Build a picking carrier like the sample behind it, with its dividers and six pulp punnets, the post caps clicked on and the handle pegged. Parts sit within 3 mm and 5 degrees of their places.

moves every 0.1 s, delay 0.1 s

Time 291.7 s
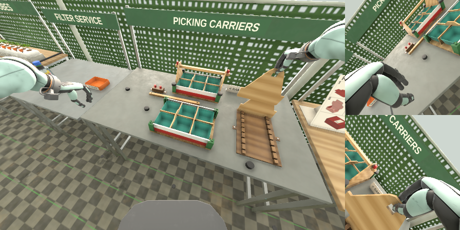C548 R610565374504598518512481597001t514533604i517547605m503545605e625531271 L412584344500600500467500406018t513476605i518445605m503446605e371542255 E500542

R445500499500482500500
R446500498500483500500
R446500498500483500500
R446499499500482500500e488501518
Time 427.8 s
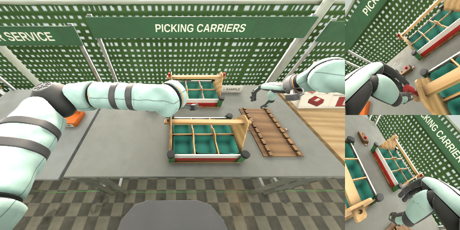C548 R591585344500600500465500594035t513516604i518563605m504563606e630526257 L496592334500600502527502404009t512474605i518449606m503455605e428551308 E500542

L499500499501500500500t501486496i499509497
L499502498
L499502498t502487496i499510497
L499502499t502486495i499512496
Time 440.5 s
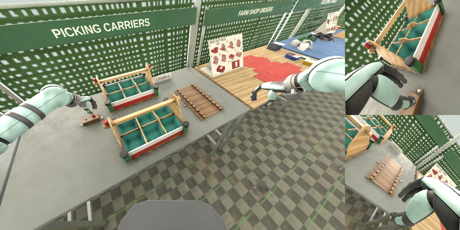C548 R591584344500600500465500594035t513516604i518563605m504563606e630526256 L388621366503600499502499400030t513482605i517440605m503439606e381572270 E500542

L482510505500501500500
L492503502
hold
hold
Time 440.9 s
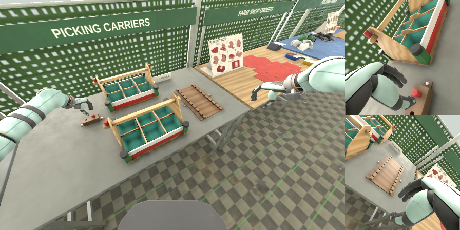C548 R591584344500600500465500594035t513516604i518563605m504563606e630526256 L383624368503600498501498400030t513482605i517440605m503439606e382573272 E500542

hold
hold
L501499499
L502499500
L502498500
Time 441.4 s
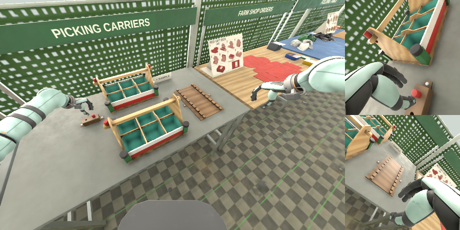C548 R591584344500600500465500594035t513516604i518563605m504563606e630526256 L383624368503600498501498400030t513482605i517440605m503439606e382573272 E500542

hold
hold
L500504498500501501500
L499510498
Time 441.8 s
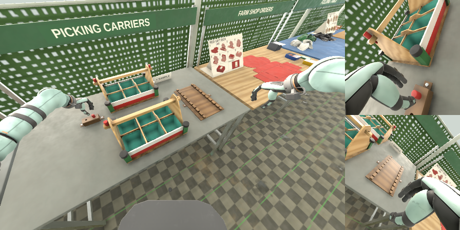C548 R591584344500600500465500594035t513516604i518563605m504563606e630526256 L383625368502600498501498400030t513482605i517440605m503439606e383574272 E500542

L499512499
L500512499501500500500
L500511499
L500509498
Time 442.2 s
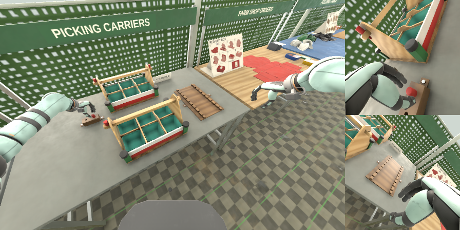C548 R591584344500600500465500594035t513516604i518563605m504563606e630526256 L383631368502600499500499400030t513482605i517440605m503439606e384577272 E500542

L500504499
L500500499
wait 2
Lt500497500i500502500m500503500
Lt500495500i500504500m500506500
Lt500495500
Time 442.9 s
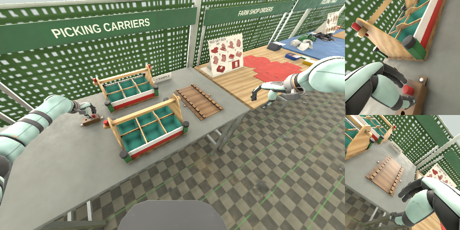C548 R591584344500600500465500594035t513516604i518563605m504563606e630526256 L383632368502600499500499400028t513481605i517440605m503440606e384577272 E500542

Lt500495500i500504500m500506500
Lt500496500i500504500m500506500
Lt500496500i500504500m500506500
Lt500496500i500504500m500506499
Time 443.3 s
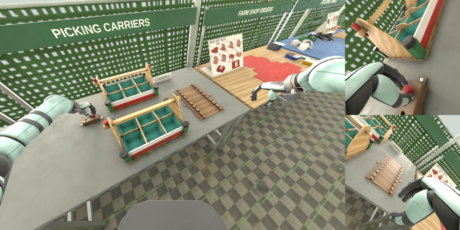C548 R591584344500600500465500594035t513516604i518563605m504563606e630526256 L383632368502600499500499400015t513475605i517446605m503449606e384577272 E500542

Lt500496500i500504500m500506499
Lt499500500i500499500m500506500
Lt500497499i500501500m500501500
Lt500492498i500504499m500500499
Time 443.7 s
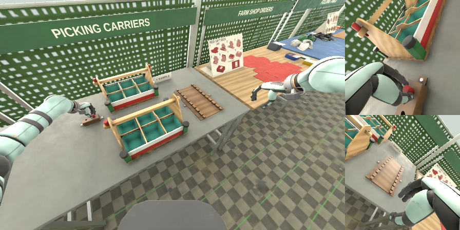C548 R591584344500600500465500594035t513516604i518563605m504563606e630526256 L383632368502600499500499400011t513474605i517447605m503454606e384577273 E500542

Lt501493498i500504499
Li500505499m500502499
hold
hold
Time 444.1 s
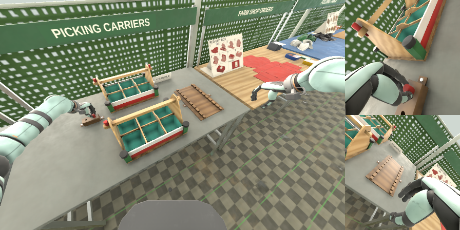C548 R591584344500600500465500594035t513516604i518563605m504563606e630526256 L383632368502600499500499400009t513472604i518447606m503453605e384577273 E500542

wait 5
Lm501500500
hold
hold
hold
L500491499
L500483499
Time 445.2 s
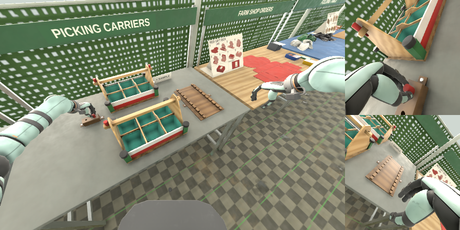C548 R591584344500600500465500594035t513516604i518563605m504563606e630526256 L383632368502600499500499400009t513472604i518447606m504454605e384577272 E500542

L501475499
L501470499
L505465499
L513463499
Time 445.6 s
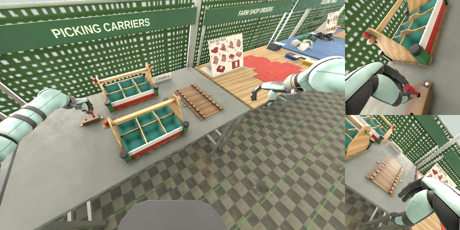C548 R591584344500600500465500594035t513516604i518563605m504563606e630526256 L383621368502600499501499400009t513472604i518447606m504454605e381571272 E500542

L529471499
L543479500
L550482500
L552483500
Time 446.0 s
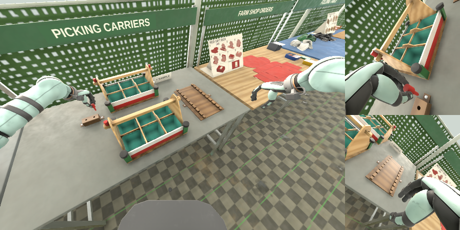C548 R591584344500600500465500594035t513516604i518563605m504563606e630526257 L398609368501600499501499400009t513472604i518447606m504454605e382567274 E500542

L552483500
L552483500
L552483500501500499500
L552483500
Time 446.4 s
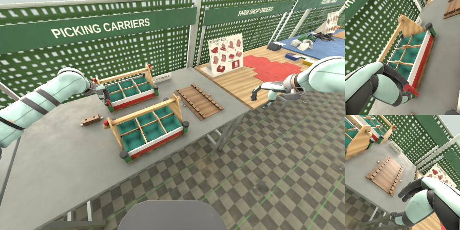C548 R591584344500600500465500594035t513516604i518563605m504563606e630526256 L421602369501600500501500400009t513472604i518447606m504454605e387567281 E500542

L551483500
L551483500
L552483500
L552483500
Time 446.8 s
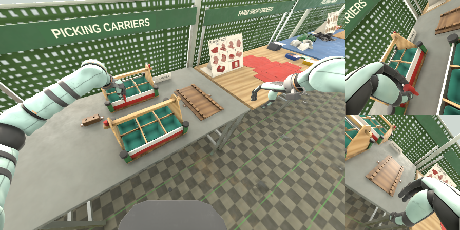C548 R591584344500600500465500594035t513516604i518563605m504563606e630526256 L445595370502600500501500400009t513472604i518447606m504454605e397565292 E500542

L551483499501500499500
L551483499
L550483500
L551483500
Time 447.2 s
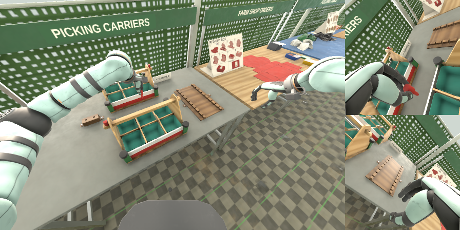C548 R591584344500600500465500594035t513516604i518563605m504563606e630526256 L468589370503600501501501400009t513472604i518447606m504454605e412561302 E500542

L551483500
L551483500
L550484499
L548486499502501499500
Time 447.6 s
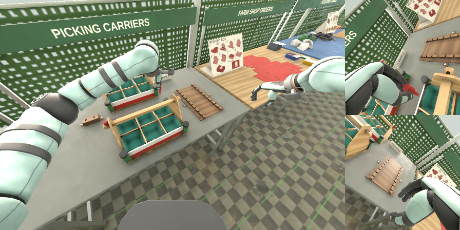C548 R591584344500600500465500594035t513516604i518563605m504563606e630526256 L491582371503600500501500400009t513472604i518447606m504454605e431556308 E500542

L538500499
L526514499
L514519499
L504517499500499500500
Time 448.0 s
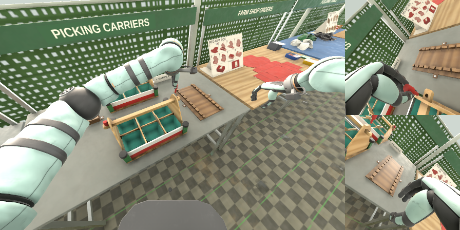C548 R591584344500600500465500594035t513516604i518563605m504563606e629526256 L507584371503600501500501400009t513472604i518447606m504454605e442557309 E500542

L499510499
hold
hold
hold
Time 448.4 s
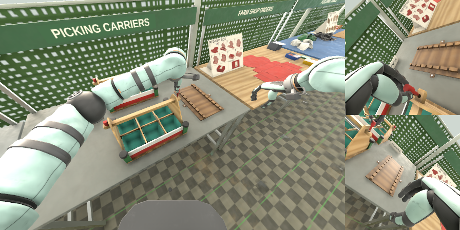C548 R591584344500600500465500594035t513516604i518563605m504563606e630526256 L508588371503600501501501400009t513472604i518447606m504454605e443559309 E500542

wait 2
L497498498
hold
L498498498
hold
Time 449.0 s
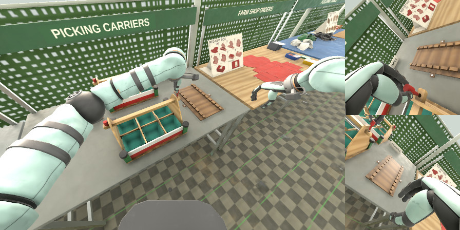C548 R591584344500600500465500594035t513516604i518563605m504563606e630526256 L507588371503600501501501400009t513472604i518447606m504454605e442559309 E500542

hold
L498500499502501499500
L498501498503501498500
L497502498502500498500
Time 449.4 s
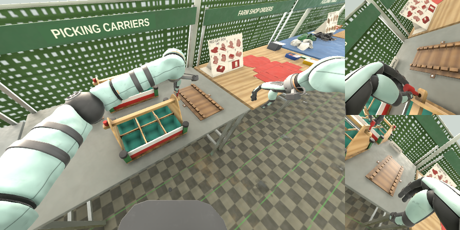C548 R591584344500600500465500594035t513516604i518563605m504563606e630526256 L507589371504600504500504400009t513472604i518447606m504454605e441560309 E500542

L497502498502500498500
L498501498
L499501499
L500502499
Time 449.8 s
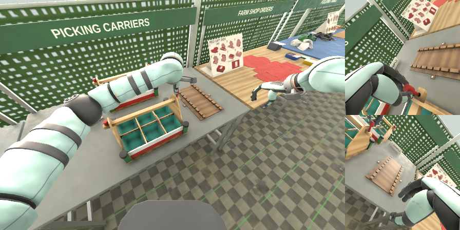C548 R591584344500600500465500594035t513516604i518563605m504563606e630526256 L506590371506600506500506400009t513472604i518447606m504454605e439561309 E500542

L499502499
L499501498
L499500498
hold
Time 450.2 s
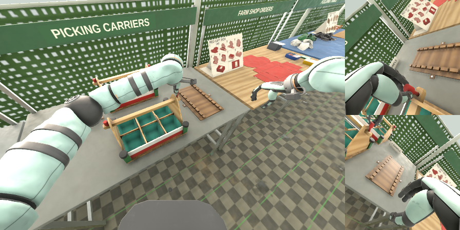C548 R591584344500600500465500594035t513516604i518563605m504563606e630526256 L507591371506600506500506400009t513472604i518447606m504454605e439562309 E500542

hold
Lt500496499
Lt501492498i500507498m500502499
Lt501487496i499510497m500504498
L499500499
L499501499501500501500t501487496i499511497
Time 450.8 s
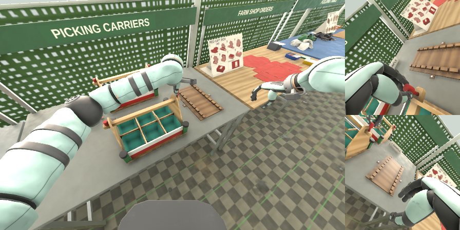C548 R591584344500600500465500594035t513516604i518563605m504563606e630526256 L507591371506600505500505400008t513471604i518448606m504455604e439562309 E500542

L499501498501500502500t501487495i499511496
L499501498t502485495i499512496
L499502499m500503499
L499503499i500513496
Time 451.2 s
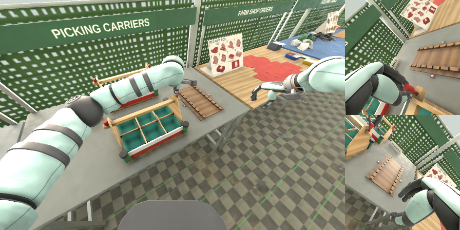C548 R591584344500600500465500594035t513516604i518563605m504563606e630526256 L507592371504600506500506400007t513471604i517447606m504455604e440562309 E500542

L499503499
hold
hold
hold
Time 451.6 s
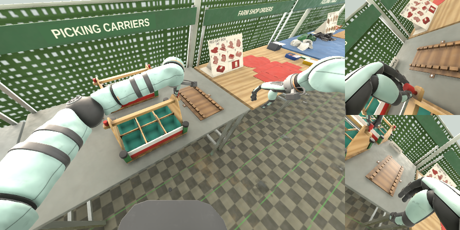C548 R591584344500600500465500594035t513516604i518563605m504563606e630526257 L507593371504600506500506400006t513470604i519447606m504456604e440563309 E500542

Lt501493498i499507498m500501500
Lt500501500i499500500m500499500
Li500499500
Lt500502500i500499500m500498500
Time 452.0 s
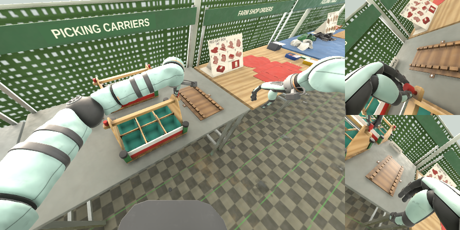C548 R591584344500600500465500594035t513516604i518563605m504563606e630526257 L507593371504600506500506400008t512471604i519446606m504456604e440563309 E500542

Lt500502500i500498500m500497500
Lt500503500i500497500m500497500
Lt501508500i500495499m500489501
Lt500506500i499498499
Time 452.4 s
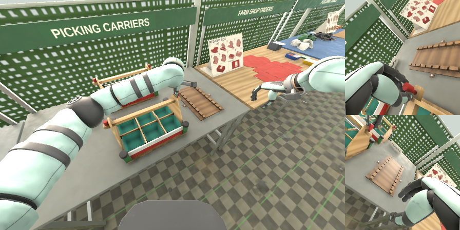C548 R591584344500600500465500594035t513516604i518563605m504563606e630525256 L507593371504600506500506400013t512474604i519443606m504453604e440563308 E500542

Lt500504500m500492501
hold
Lm500498500
Li500501500
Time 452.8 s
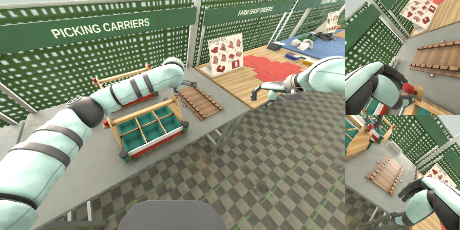C548 R591584344500600500465500594035t513516604i518563605m504563606e630526256 L507593371504600506500506400024t512479604i518442605m504442605e440563308 E500542

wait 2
L499496499
L499493499
L498489499
L498486498
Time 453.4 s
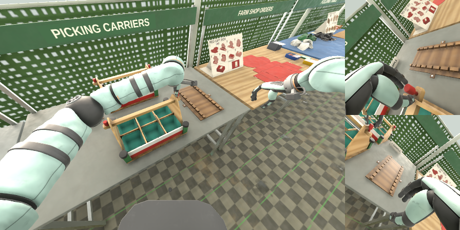C548 R591584344500600500465500594035t513516604i518563605m504563606e630526256 L507591371504600506500506400024t512479604i518443605m504442605e440561309 E500542

L499487498
L499488499
L499491499
hold
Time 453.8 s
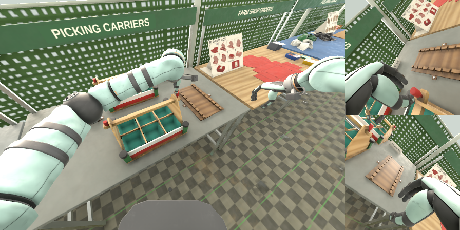C548 R591584344500600500465500594035t513516604i518563605m504563606e630526256 L507586371504600506500506400024t512479604i518443605m504442605e440559309 E500542

hold
hold
L501500499498500501500t500496500i500505500m500505500
L502501498497500502500
L502502499497499503500t500496500i500505500
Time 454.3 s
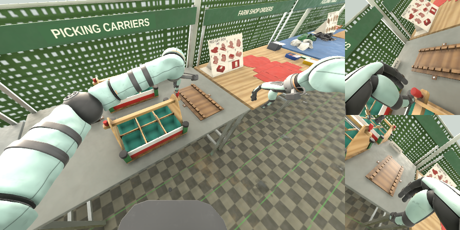C548 R591584344500600500465500594035t513516604i518563605m504563606e630526256 L507587371503600504500504400020t512478604i518445605m504444605e442559309 E500542

L503502499496499502500t500497500i500505500m500505500
L501500498497500501500t500497500i500505500m500505500
Lt500497500i500506500m500505500
Lt500496500i500506500m500505500
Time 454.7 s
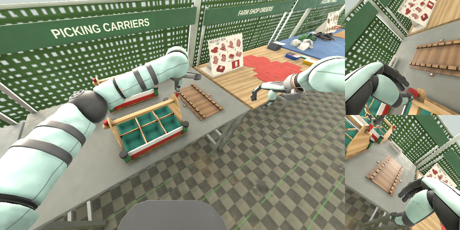C548 R591584344500600500465500594035t513516604i518563605m504563606e630526256 L508588371500600500501500400011t513474604i518451606m504450605e444558309 E500542

Lt500496500i500506500m500505500
Lt500496500i500505499m500505500
L500499499t500496500m500504500
L500501499t500496501
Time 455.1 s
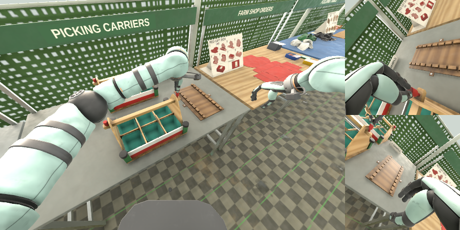C548 R591584344500600500465500594035t513516604i518563605m504563606e630526256 L508588371500600500501500400000t513469604i518458605m504456605e445558309 E500542

L499503499t500496500
L498504499t500495500
L498504498t501491496i499506498m500503498
L498506498t502479490i498514494m500507497
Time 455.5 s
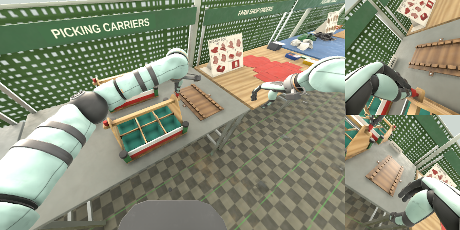C548 R591584344500600500465500594035t513516604i518563605m504563606e630526256 L508590371500600500501500400000t513466605i518458605m504459605e444559309 E500542

L498508499t505468481i497522488m501511494
L498507500t505470482
L498506499
Lt506473483i497519489
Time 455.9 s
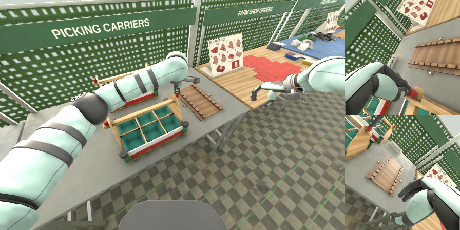C548 R591584344500600500465500594035t513516604i518563605m504563606e630526257 L508592371500600500501500400000t511460602i518462604m503461604e444560309 E500542

Lt507472482i497519488
hold
Lt506473483i497518489
L499501499t507472482i497518489
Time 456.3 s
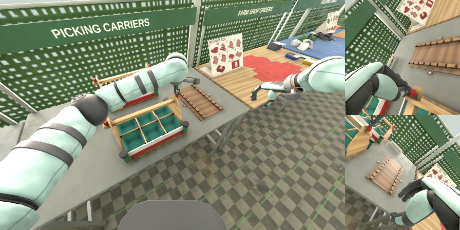C548 R591584344500600500465500594035t513516604i518563605m504563606e630526256 L508593371500600500501500400000t511460602i518463603m503461604e444561309 E500542

L499502499
L499503499t506473483i497517489
L499505499t504486494i499508496m501503498
L499506499t506474484i498516490m502508495
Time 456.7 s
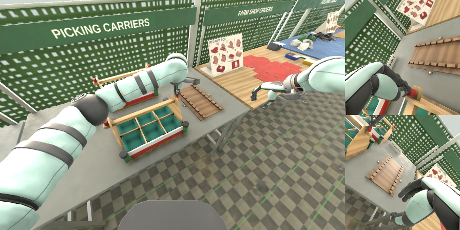C548 R591584344500600500465500594035t513516604i518563605m504563606e630526257 L508593371500600500501500400000t511460602i518463603m503461604e444561309 E500542

L499505499t507471481i498519488m502509494
L498504499
Lm502509495
Lt507472482
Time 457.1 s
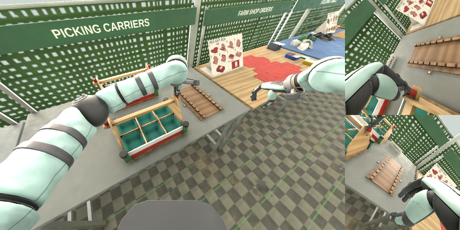C548 R591584344500600500465500594035t513516604i518563605m504563606e630526257 L508594371500600500501500400000t511458602i517463603m503461603e444562309 E500542

hold
hold
L499499499
L499494498
L499490499
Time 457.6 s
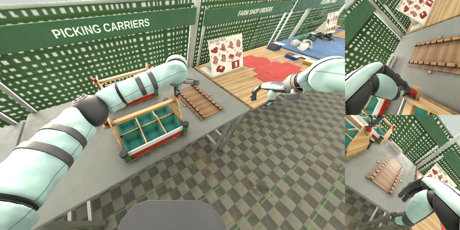C548 R591584344500600500465500594035t513516604i518563605m504563606e630526257 L508594371500600500501500400000t511458602i517463603m503460604e444561309 E500542

L499488498
L499491497
L499496498
hold
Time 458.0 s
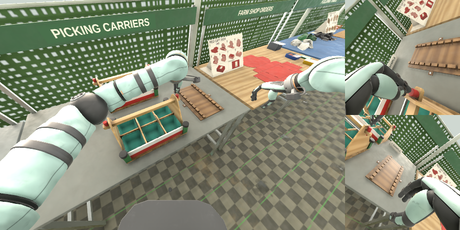C548 R591584343500600500465500594035t513516604i518563605m504563606e630526256 L508591370500600500501500400000t511458602i517463603m503460604e444560309 E500542

hold
L498491499t507473482i498518489
L494484497t504485491i500507496m500502498
L482484491501502500500t501509500i502487503m499486502
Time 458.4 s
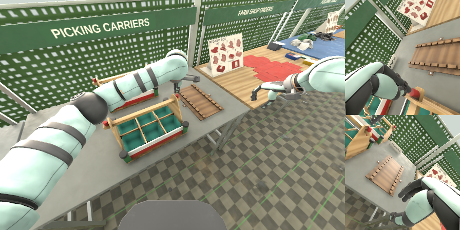C548 R591584343500600500465500594035t513516604i518563605m504563606e630525256 L507588370500600500501500400000t510458602i516462604m503459604e443558309 E500542

L470489486500503500500t501526502i503475503m498476503e466498498
L459494482500504500500t501530502i504475503m500478502
L452497479500505500500t502523501i503480501m501485500
L450499478499505500500t501511500i501490500m502494499
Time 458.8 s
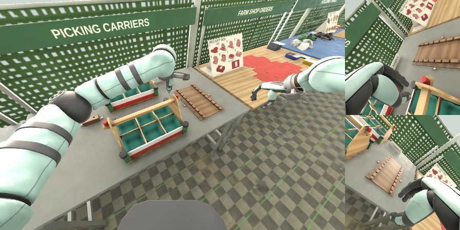C548 R591584344500600500465500594035t513516604i518563605m504563606e630526256 L493585364500600501495501400030t510481604i518440607m501437607e424559306 E500542

L451499478499505500500i500496499
L451499478499505501500t501501501
L451499478499505501500
L451499478499505500500
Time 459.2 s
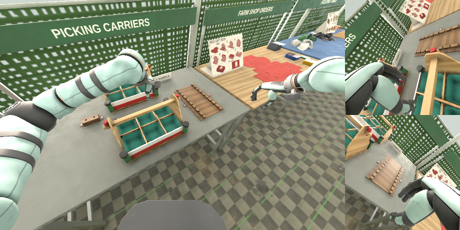C548 R591584344500600500465500594035t513516604i518563605m504563606e630526256 L472585355500600501488501401041t511488604i519434606m503434606e402560296 E500542

L450499478499505500500t501499501i499500500
L450499478499505500500e461501463
L450499478499505500500t501500500
L450499478499505500500
